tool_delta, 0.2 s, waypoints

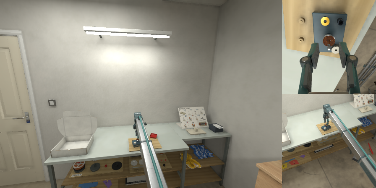R -36 654 1054, 0 100 -1, 42 -1 -91, 39. Base. Camera 765, 0 18 98, 100 0 0

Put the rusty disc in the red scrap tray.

R499499522501501500500 B500500500
